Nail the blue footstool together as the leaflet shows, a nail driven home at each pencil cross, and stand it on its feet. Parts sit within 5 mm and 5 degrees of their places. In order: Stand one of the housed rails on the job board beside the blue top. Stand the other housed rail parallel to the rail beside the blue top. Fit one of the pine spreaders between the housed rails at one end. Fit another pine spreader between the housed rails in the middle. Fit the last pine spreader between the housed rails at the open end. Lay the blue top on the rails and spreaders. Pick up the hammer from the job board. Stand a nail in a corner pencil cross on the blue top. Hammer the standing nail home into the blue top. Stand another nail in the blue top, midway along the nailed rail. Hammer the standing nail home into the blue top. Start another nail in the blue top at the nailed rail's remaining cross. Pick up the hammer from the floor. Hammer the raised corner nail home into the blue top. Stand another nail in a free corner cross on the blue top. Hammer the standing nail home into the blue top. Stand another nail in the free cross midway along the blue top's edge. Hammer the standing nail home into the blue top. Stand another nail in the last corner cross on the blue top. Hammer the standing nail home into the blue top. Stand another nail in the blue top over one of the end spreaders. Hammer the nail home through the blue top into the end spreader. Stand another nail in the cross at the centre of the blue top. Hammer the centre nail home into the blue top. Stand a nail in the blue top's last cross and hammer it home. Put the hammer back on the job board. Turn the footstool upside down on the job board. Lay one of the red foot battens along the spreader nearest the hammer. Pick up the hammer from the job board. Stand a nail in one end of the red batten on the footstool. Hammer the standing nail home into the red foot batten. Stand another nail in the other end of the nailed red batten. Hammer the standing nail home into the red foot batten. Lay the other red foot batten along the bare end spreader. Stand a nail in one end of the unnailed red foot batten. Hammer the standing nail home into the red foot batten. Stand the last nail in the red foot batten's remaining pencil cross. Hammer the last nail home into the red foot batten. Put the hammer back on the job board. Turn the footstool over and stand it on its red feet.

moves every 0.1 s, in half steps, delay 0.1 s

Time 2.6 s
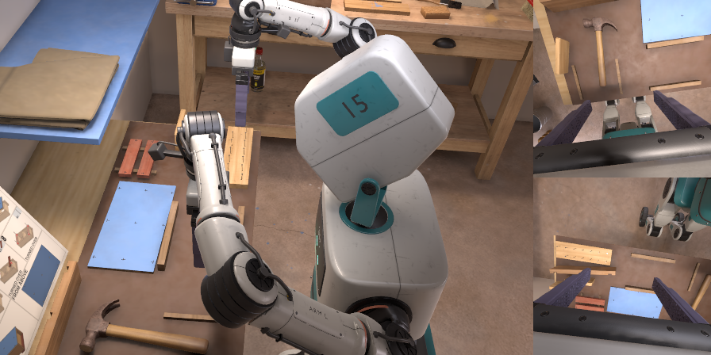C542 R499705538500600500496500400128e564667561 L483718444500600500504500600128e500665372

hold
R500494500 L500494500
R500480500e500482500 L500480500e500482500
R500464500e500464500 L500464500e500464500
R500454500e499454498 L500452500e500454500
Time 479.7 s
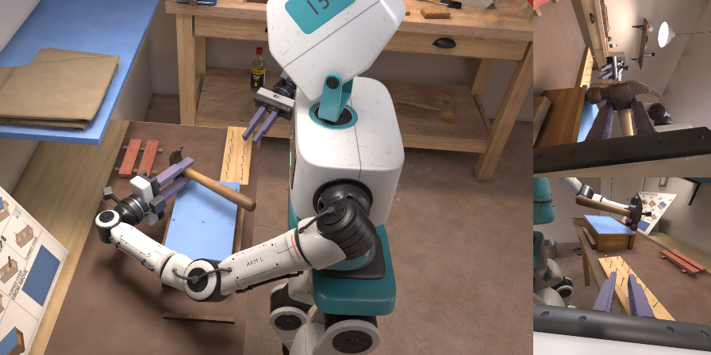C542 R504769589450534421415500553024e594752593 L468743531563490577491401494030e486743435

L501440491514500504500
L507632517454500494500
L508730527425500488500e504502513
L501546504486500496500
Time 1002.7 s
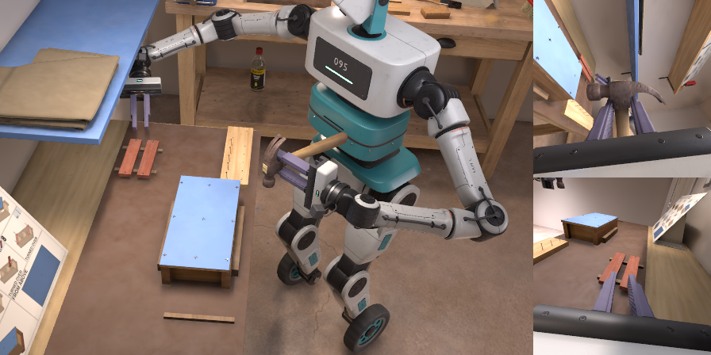C542 R423769601510534407401500489024e486724686 L515725519427501568500400501031e637736480

B500500462
R501500502 B500500457
L499498503 B500500452
L499498503500502500500 B500500447
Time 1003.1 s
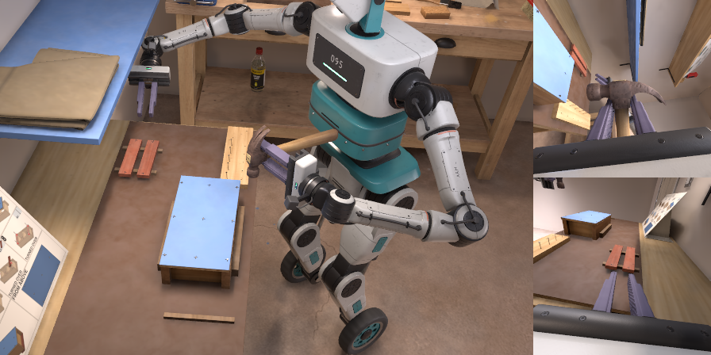C542 R425769622499534406400500501024e498724699 L506725529435501576500400501031e621736475

R501500502 B500500442
B500500438
R501498502 B500500435
B500500432
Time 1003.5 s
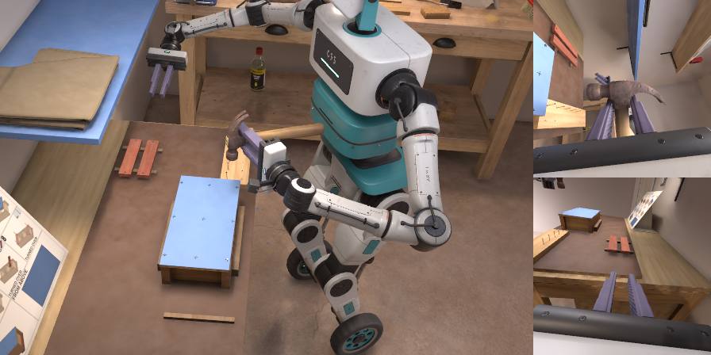C542 R431769652482534408402500519024e518724714 L494725546451501587500400501031e596736472

B500500428
B500500425
B500500422
B500500420
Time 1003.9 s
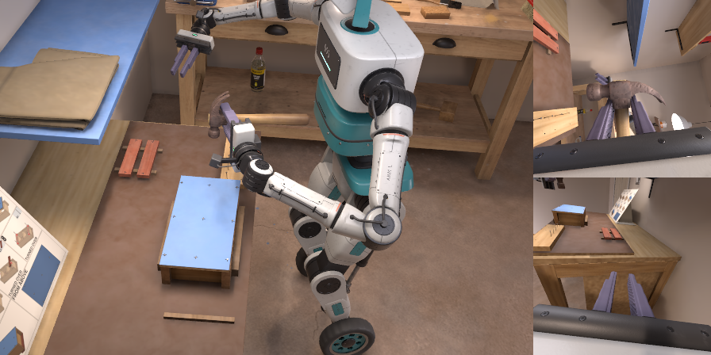C542 R447769686462534414409500540024e546724727 L484725569472501596500400501031e567736474

B500500419
B500500417
B500500416
R503500501 B500500415
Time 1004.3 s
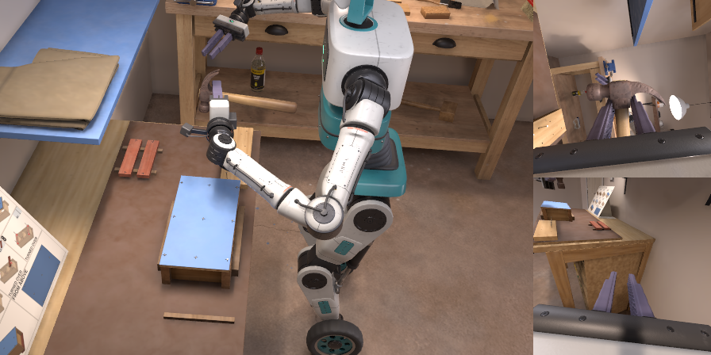C542 R472769719442534426421500562024e579724735 L480725596496501600500400501031e536736484

B500500415
R500500500 B500500414
B500500415
B500500416
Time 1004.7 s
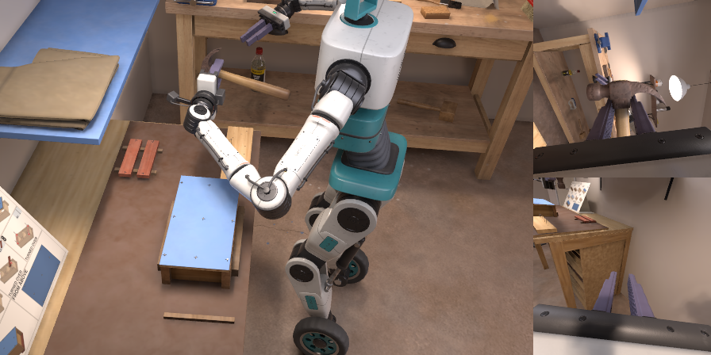C542 R507769745425534444440500580024e614724733 L482725625522501597500400501031e508736502

B500500417
B500500418
B500500420
B500500423
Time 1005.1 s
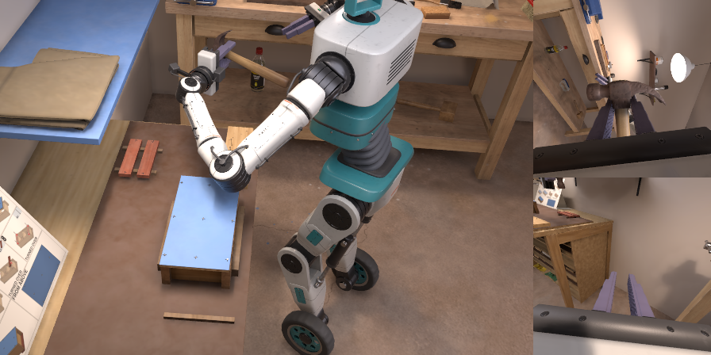C542 R546769762413534464462500593024e646724723 L492725651546501589500400501031e486736525

B500500426
B500500428
B500500431
B500500435
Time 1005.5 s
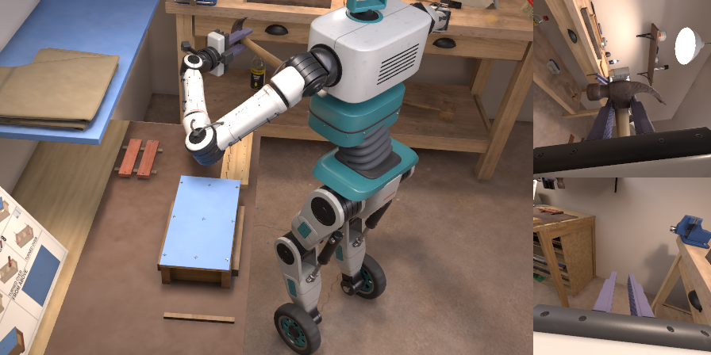C542 R583769767407534485484500599024e672724708 L506725672565501576501400501031e472736550

B500500440
B500500444
B500500448
R498500501 B500500452
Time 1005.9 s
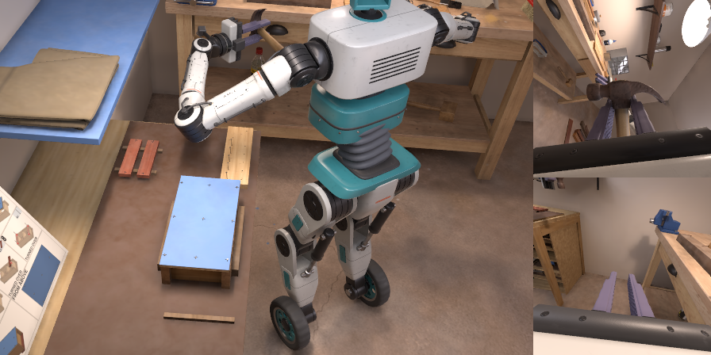C542 R613769766406534502502500600024e689724692 L520725686577501563501400500031e465736571

B500500457
B500500462
B500500467
B500500473
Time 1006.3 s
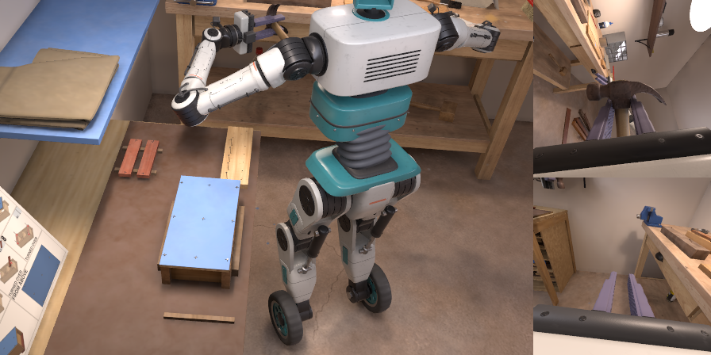C542 R634769762407534514514500599024e699724680 L531725694585501553501400500031e462736586

R497500499 L497498499 B500500479
B500500484
R498498501 B500500489
hold
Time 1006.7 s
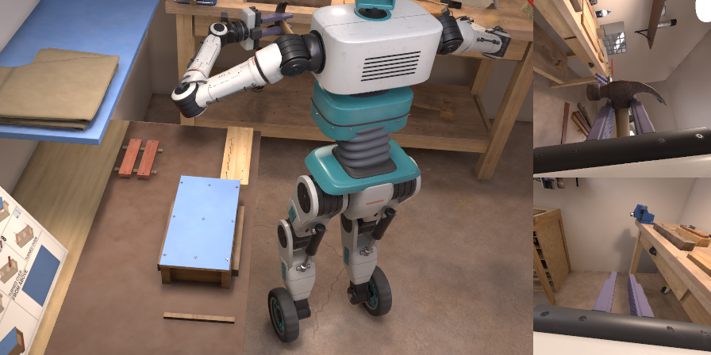C542 R643770759408534519520500598024e703724674 L537725697588501548501400500031e462736593

B496500499
B489500500
L501496496 B479500500
L503494495502498499500 B470500500
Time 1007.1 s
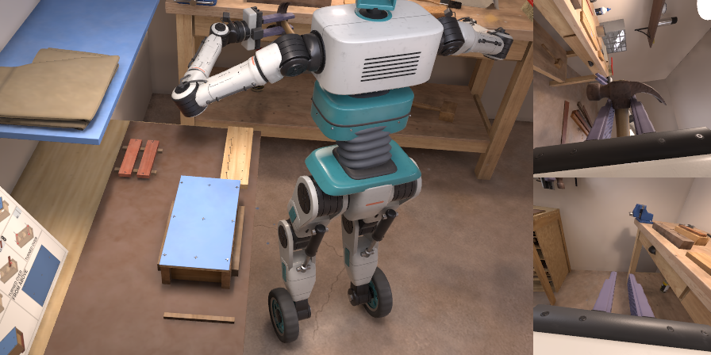C542 R645770756408534519521500598024e705724669 L538725695588501547501400500031e463736589

B461500499
L501498497500500500500 B454500499
B447500499
B441500499
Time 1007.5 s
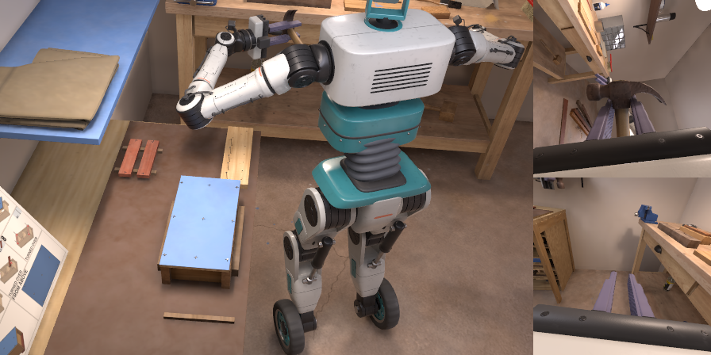C542 R651769739408534520521500598024e711724651 L544725678588500548500400500031e470736570

L499496498 B437500499
B434500499
B432500499
B431500499
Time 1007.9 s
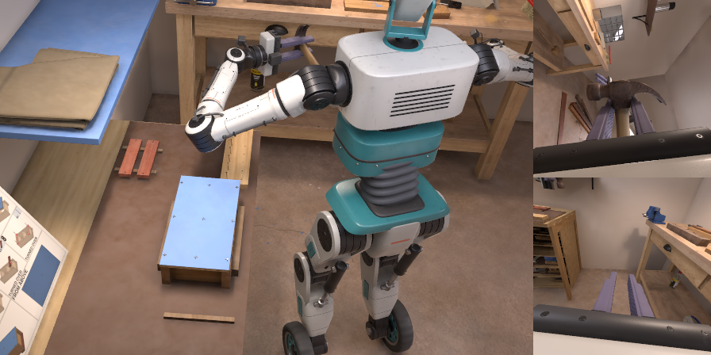C542 R660769712408534520521500598024e720724623 L553725651588500548500400500031e479736543

B432500499
B434500499
B437500500
B442500500
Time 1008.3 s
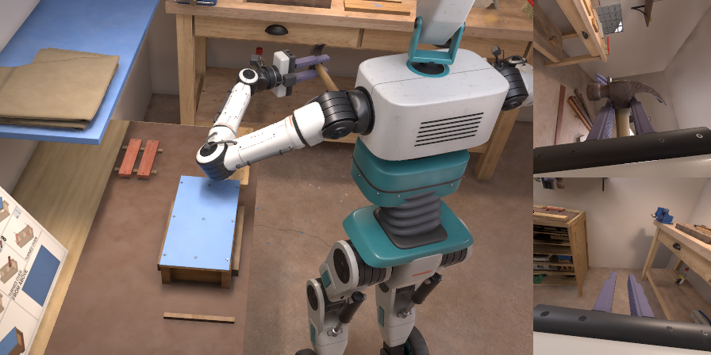C542 R670769684408534520522500598024e730724595 L563724623588500547500400500031e488736516

B448500499
B455500499
B462500499
B470500500
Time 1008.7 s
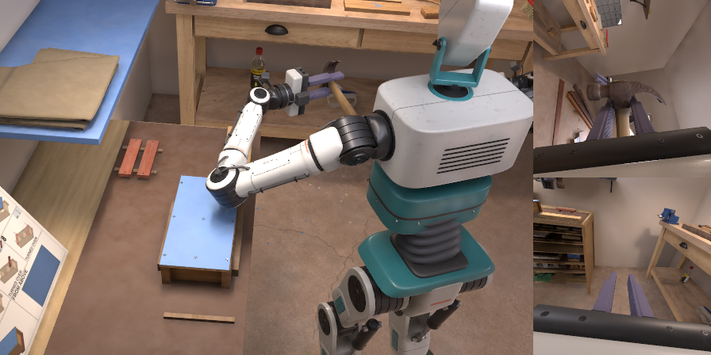C542 R677769663408534521522500598024e736724576 L570724603588500547500400500031e494736497

B479500500
B489500500
B497500501
B500500507
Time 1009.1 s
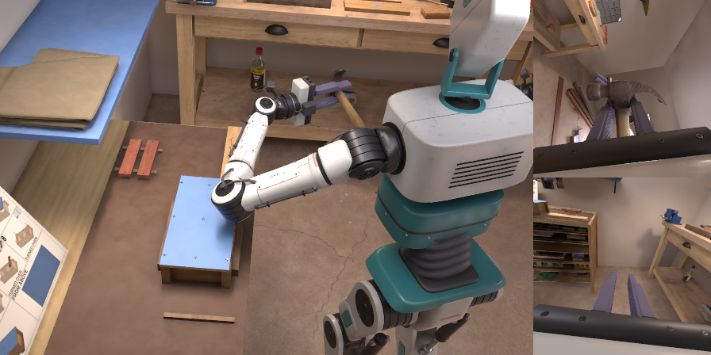C542 R680769655408534521522500598024e738724570 L573724595588500547500400500031e496736491

B500500515
B500500524
R497500499 B500500532
B500500539
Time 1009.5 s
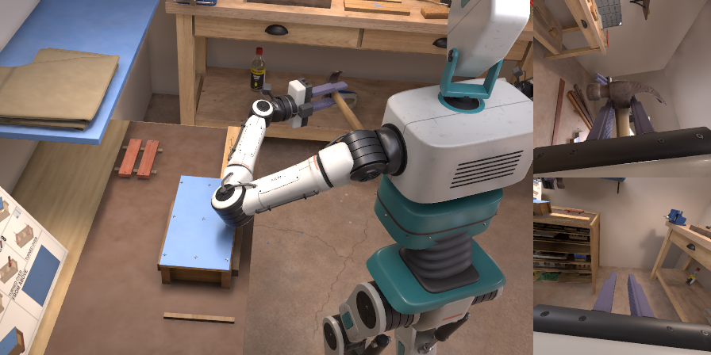C542 R671769658407534515516500599024e733724578 L567724593586500552500400500031e497736483

L499498498 B499500546
B499500554
R498498501 L499498498 B500500560
B500500565
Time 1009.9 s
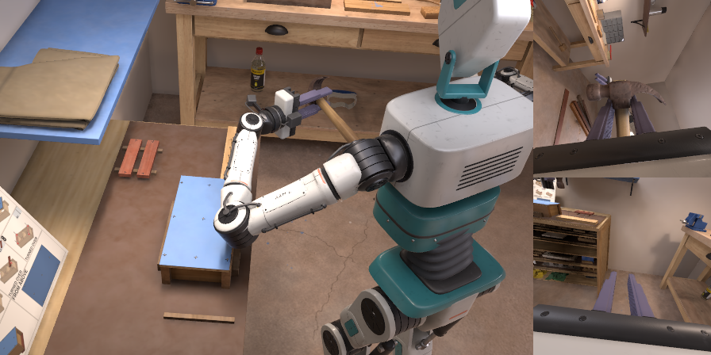C542 R647769663406534501501500600024e719724594 L554724583577501564500400500031e501736462

B500500570
B500500574
B500500577
B500500580
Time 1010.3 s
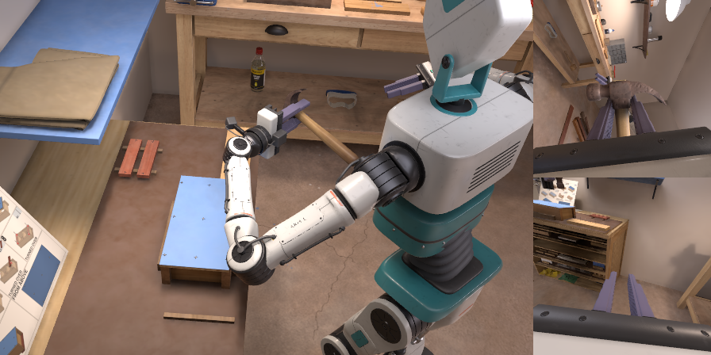C542 R610769664408534481480500598024e695724612 L537725565561500579500400500031e512736436

R499500498 B500500582
B500500582
B500500582
B500500581
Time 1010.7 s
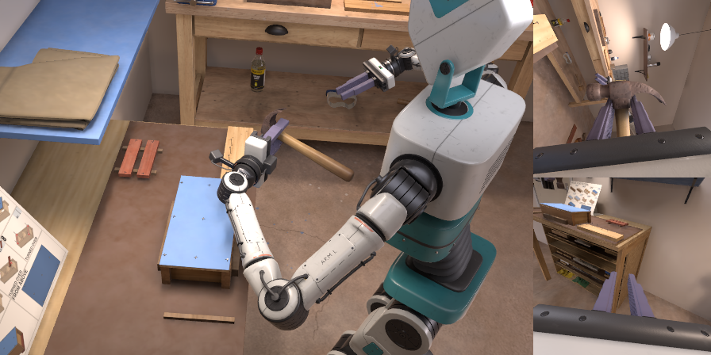C542 R569769655416534459456500590024e664724626 L523725541540501592500400500031e531736409

B500500579
B500500575
B500500572
B500500568
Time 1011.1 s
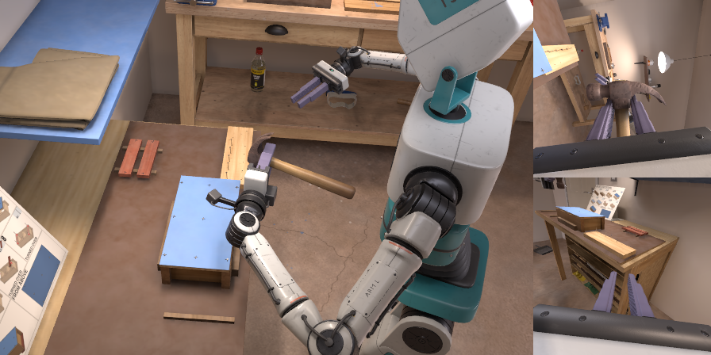C542 R534769638428534440436500577024e634724632 L515725516517500599500400500031e554736390

B500500563
B500500556
R503500503 B500500550
B500500543
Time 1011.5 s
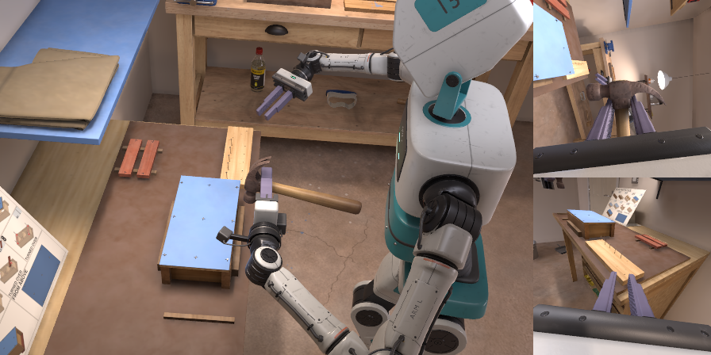C542 R509769619440534428423500564024e610724631 L514725496499500600500400500031e574736379

B500500536
B500500527
B500500519
L501498502 B500500511
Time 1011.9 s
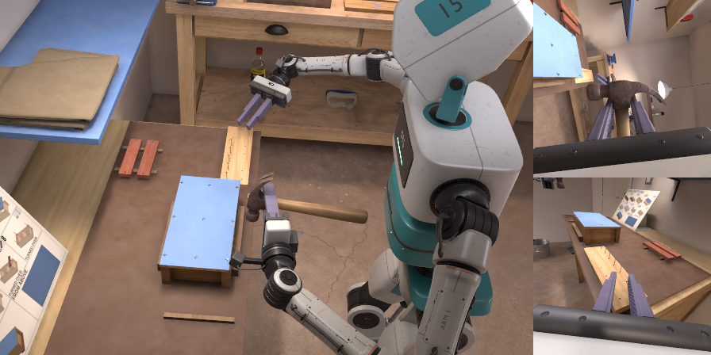C542 R498769607447534422417500556024e599724630 L515725485489500599500400500031e584736375

R503498503 L501498504
hold
R501500502 L501496502
hold
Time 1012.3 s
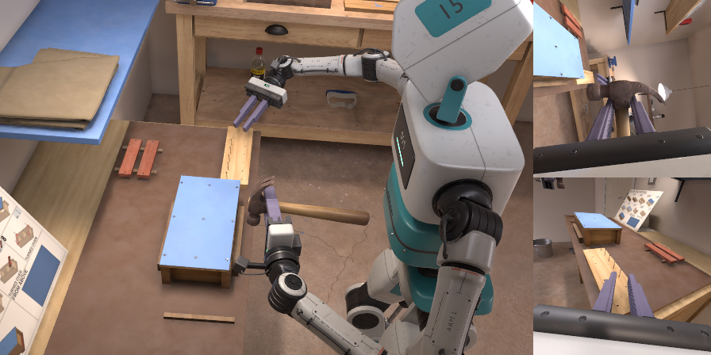C542 R497769606448534422417500555024e598724630 L515725484487500599500400500031e585736375

hold
hold
R496500489 L500500500
R490500476500498500500
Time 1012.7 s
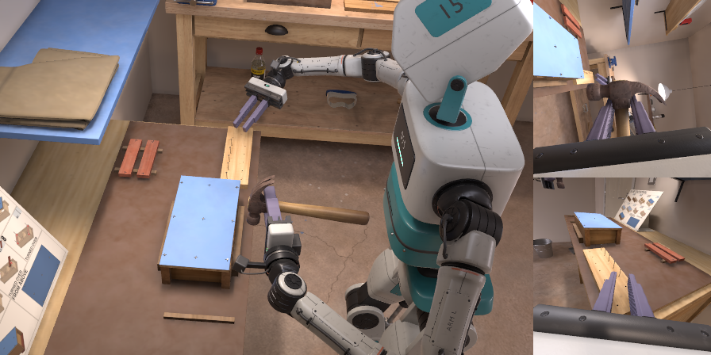C542 R497769605448534422417500555024e598724630 L515725484487500599500400500031e585736375

R488500470
R487498473
R493498483
hold
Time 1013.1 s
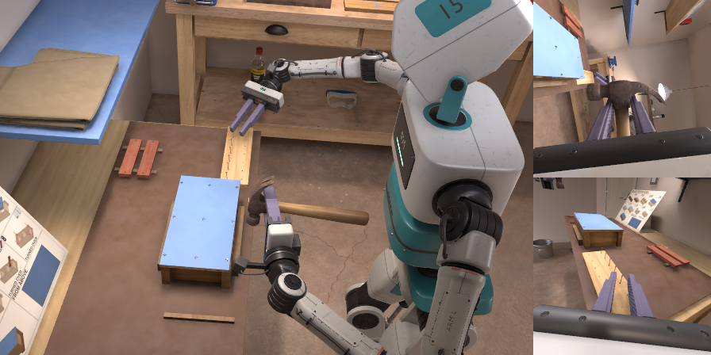C542 R494769599449534421416500554024e597725629 L515725484487500599500400500031e585736375

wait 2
R502500499
R498508494500498500493
R491522486
R488528481500500500492
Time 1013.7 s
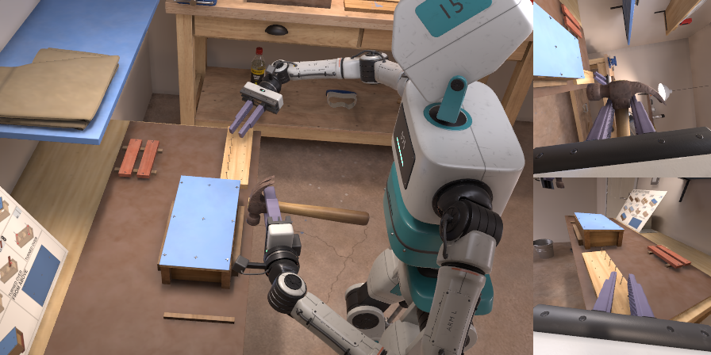C542 R493771598450534421416500554024e595727628 L515725484487501599500400501031e585736375

R487522479
R491512486
R496504493
hold
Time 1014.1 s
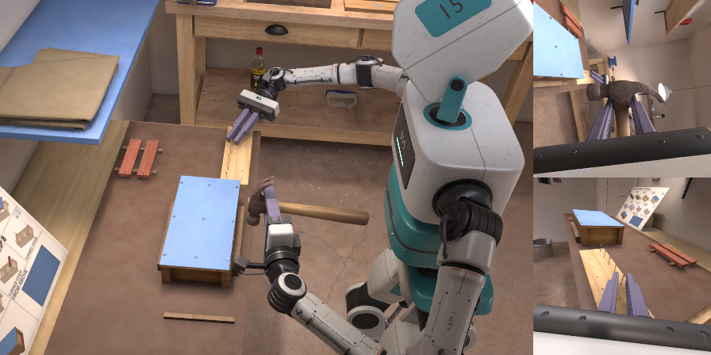C542 R491775595449534421416500554016e594729627 L515725484487501599500400501031e585736375

hold
R500500500500500500484
hold
hold
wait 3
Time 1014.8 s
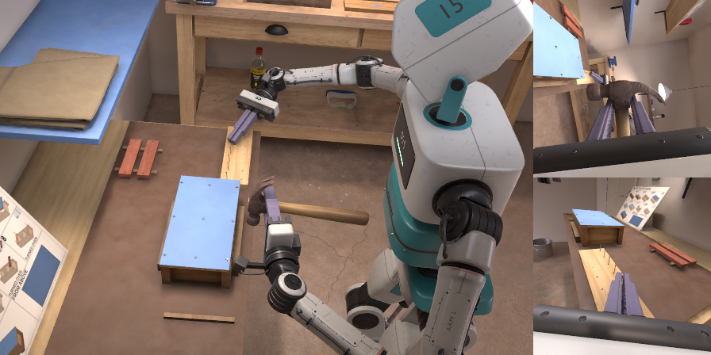C542 R491775595449534421416500554003e594729627 L515725484487500599500400500031e585736375

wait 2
R503496501 L488500523500502500500
R504490501 L475502546
R503476501 L461504569500504500500
R501458497 L453506582500504500500
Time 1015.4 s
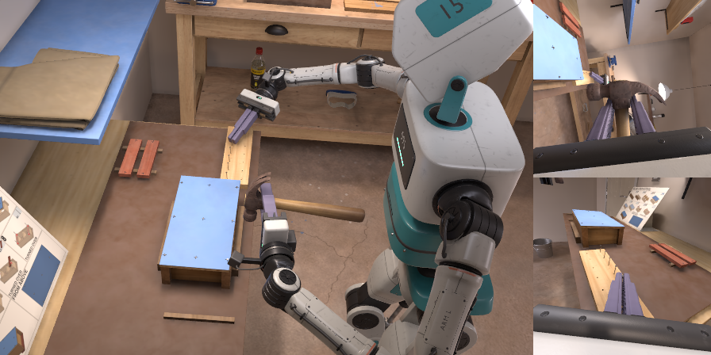C542 R492773595449534421416500554003e595727628 L511726490489500599500400500031e576740382

R496442489 L449508590500504500500
R493432479 L447508592500504500500
R490428463 L446508593501504502500e429504581
R487434447 L446506593501504502500
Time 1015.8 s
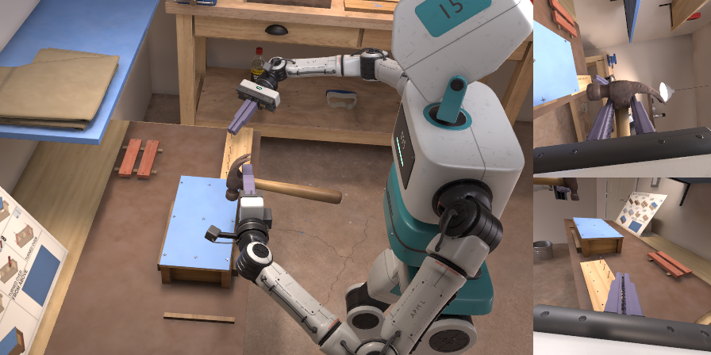C542 R491760591449535421416500554003e597721630 L500728510494500600500400500031e560744400

R483460428 L445508591500502500500
R480486410 L448508588500502500500
R479500400 L457506575500502500500
R479502400 L469502556
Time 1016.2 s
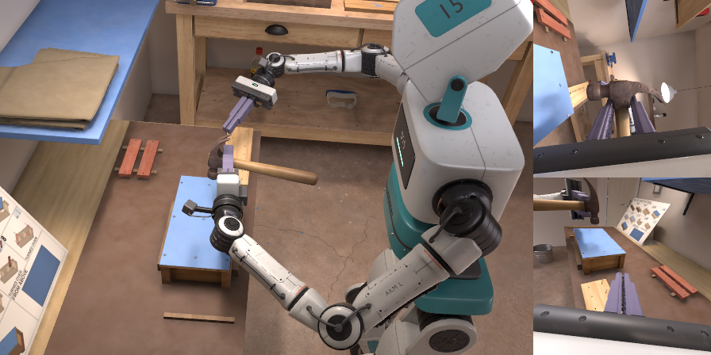C542 R487753574450534421416500554003e595722629 L488730530497499600500400499031e549742420

R479502402 L484500528498500501500
R480500405 L494498508
R483500421
R488500441e475502489
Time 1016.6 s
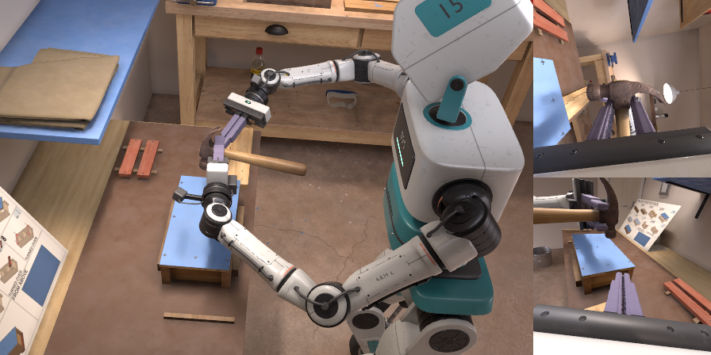C542 R482754553450534421416500554003e588726626 L485731535498501600500400501031e547741424

R494500468
hold
hold
hold
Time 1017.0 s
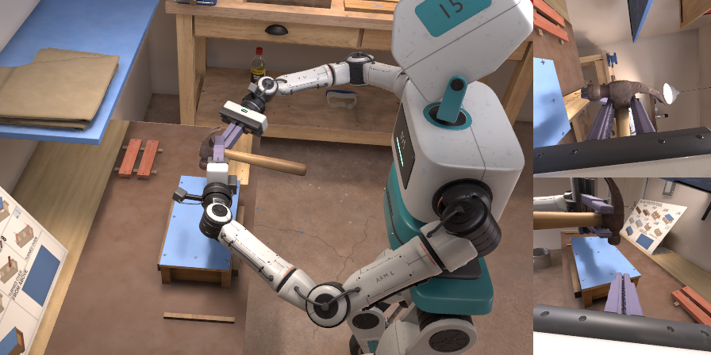C542 R481754547449534421416500554003e586725625 L485731535498501600500400501031e547741424

hold
hold
R498502482500500500505
R496502461
R493502446
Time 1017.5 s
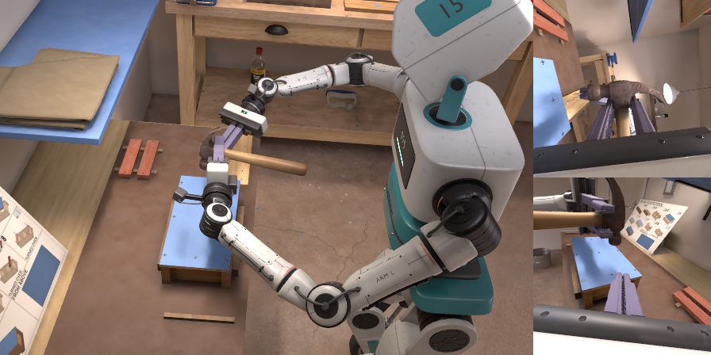C542 R480754544450534421416500554003e584726624 L485731535498501600500400501031e547741424

R492504442
R494506449
R497508463
R500506479
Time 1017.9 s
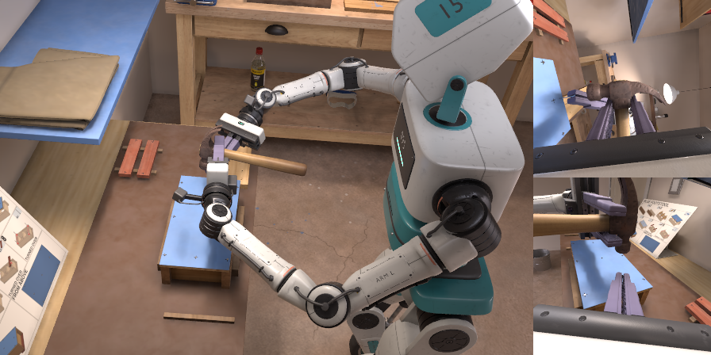C542 R479756533449534421416500554003e580728621 L485730535498501600500400501031e547741424

R500504494
R502504499
R503506501
R503510501
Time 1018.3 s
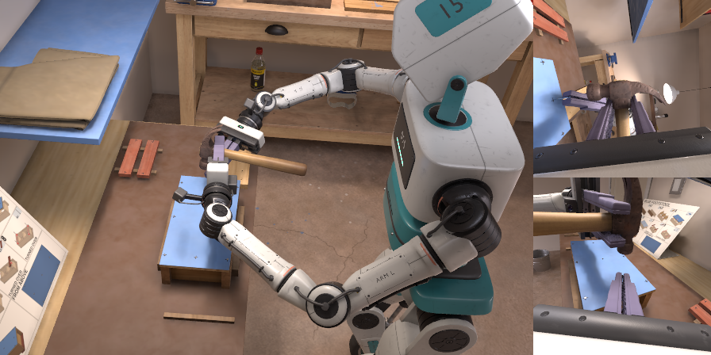C542 R479756532449533421416500554003e579728620 L485730535498501600500400501031e547741424

R501514502
R501518502
R503522501
R503524501
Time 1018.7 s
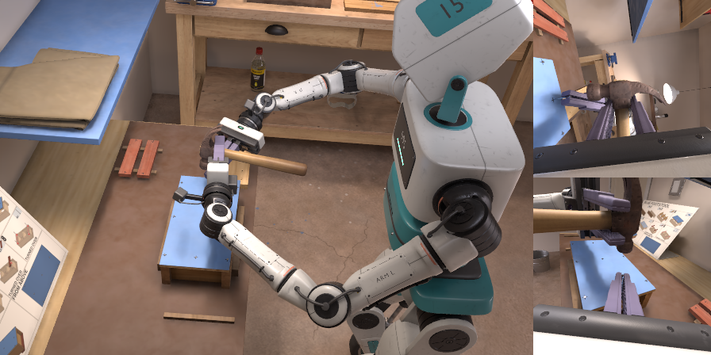C542 R478757532449533420416500554004e580730620 L485730535498501600500400501031e547741424

R503524501503500497505
R503520501
R503514501503500497505
R503510501
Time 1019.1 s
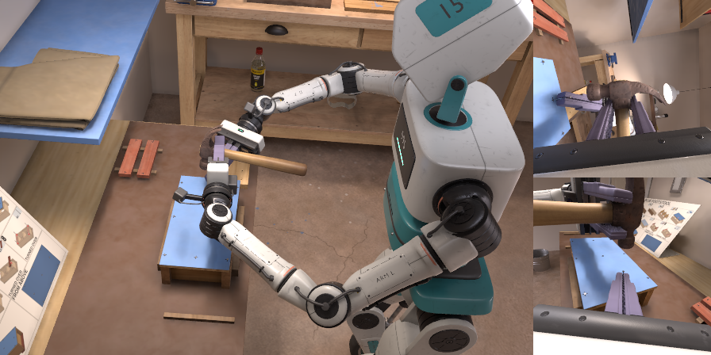C542 R479759532449533421416500554002e580730620 L485730535498501600500400501031e547741424

hold
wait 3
L504434499532502515500
L509382495559504527500e517538553
L507412496544502520500
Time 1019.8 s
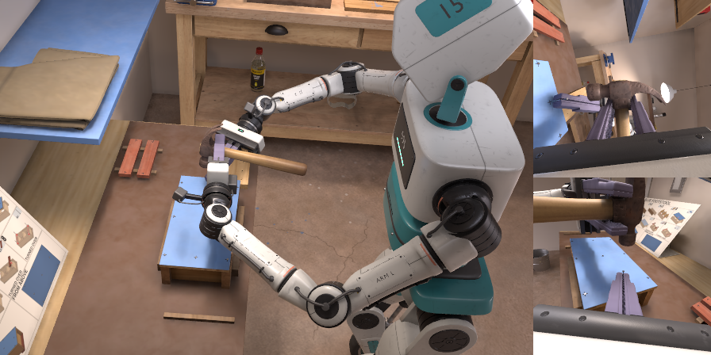C542 R479759532449533421416500554002e580730620 L486721535499484599508402484031e549745429

L499492503510500499500
L485640517470500464500
L479730528448500443500e502500493
L495552504490500488500e503500495
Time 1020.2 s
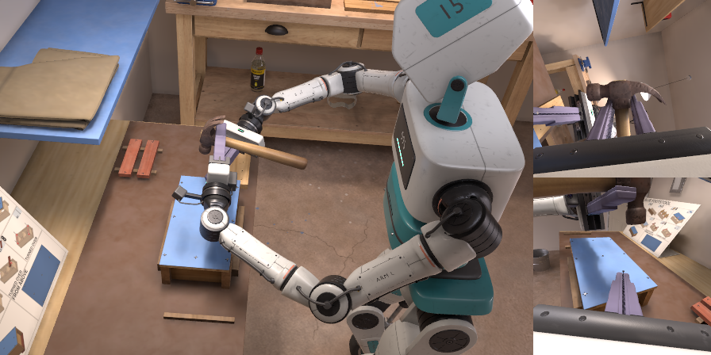C542 R479759532449533421416500554002e580730620 L485735537498488599495401488030e550747431

L517318480539500544500e499496503
L518312477539498544500e495496506
L508450493511500513500e498496501
L484640516472500465500e504504492
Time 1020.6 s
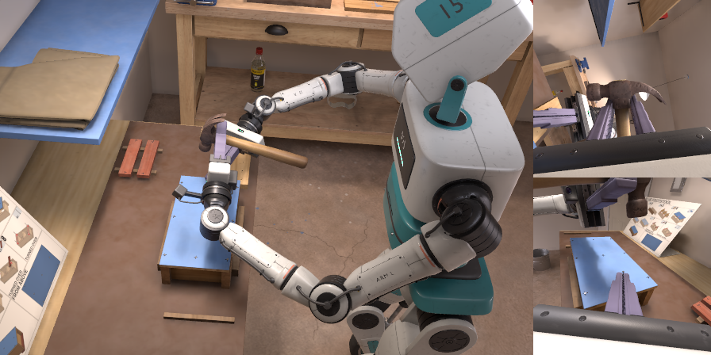C542 R479759532449534421416500554002e580730620 L487715535500474596512404474030e549746430

L477730526450500442500e499500498
L495548504490500488500e502502499
L515328483533500544500e496496499
L507378483508500531500e486478477
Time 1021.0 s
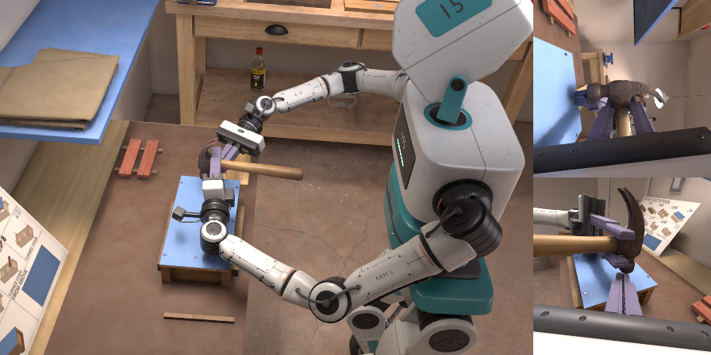C542 R479760532449534421416500554002e580730620 L485732536498485599498401485030e550747430

L495542497462500493500e479462460
R501506502 L487584500465498484500e489476472
L494532500487498493500
hold
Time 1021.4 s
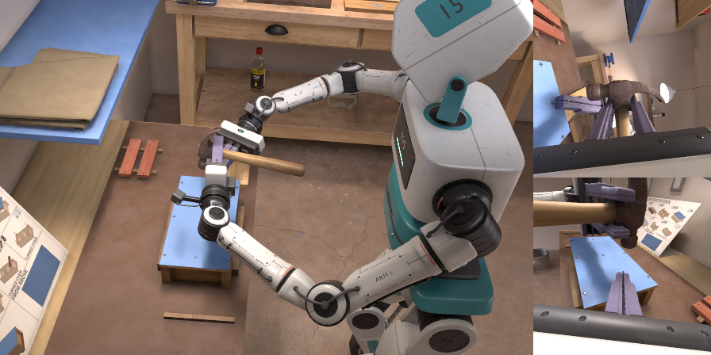C542 R479760532449534421416500554002e580730620 L484732535498499600500400499030e547741425

hold
R501506502500500500512
hold
hold
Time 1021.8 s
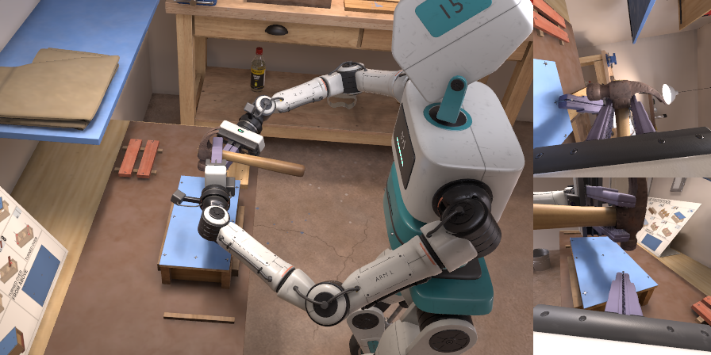C542 R479760532449533421416500554002e580730620 L484732535498499600500400499030e547741425

hold
hold
hold
R503498503
R511494515
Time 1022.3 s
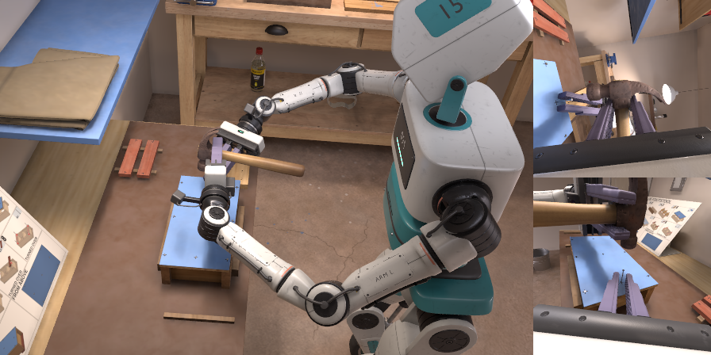C542 R479760532449534421416500554014e580730620 L484732535498499600500400499030e547741425

R521488533500500500509
R525488553
R526494569500500500510
R525504584
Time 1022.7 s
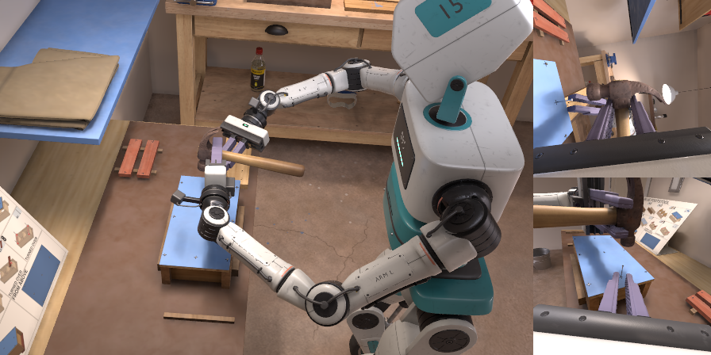C542 R483758541449534421416500554021e588728625 L484732535498499600500400499030e547741425

R523510593
R520512596
R520512596
R520514596
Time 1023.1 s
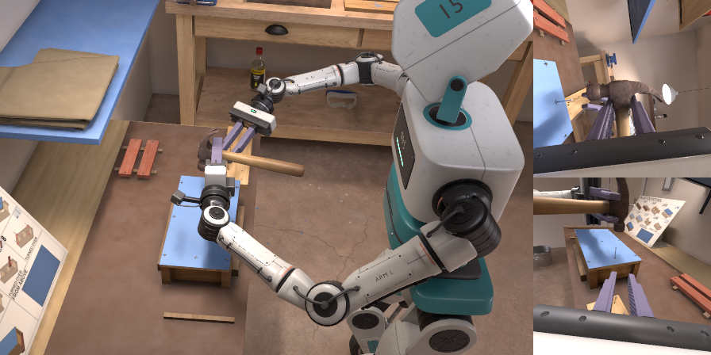C542 R488761562449534421416500554024e596725629 L484732535498499600500400499030e547741425

R520514596
R518522591e513488507
R518530582e505494503
R514534563502500499500e501506497
